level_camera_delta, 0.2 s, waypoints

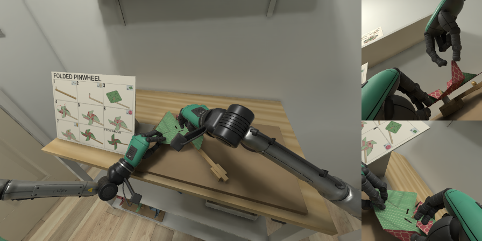R -2 319 335, -16 93 33, -39 -37 84, 22, tips 15 28 125, 24 65 126, 6 65 125, -10 41 65, -21 39 58. L -100 378 349, 57 40 72, -25 92 -32, 0, tips 15 -38 124, 24 -51 126, 6 -52 125, -10 -43 56, -22 -42 51. Base. Head 17 26. Camera 439, -5 64 77, 100 7 0

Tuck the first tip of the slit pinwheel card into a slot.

R504500488517500508500t500500500m500500500r500500500l500500501 L500500500500500500500t501490497i498508497m500504498r500500500l501501501 B500500500
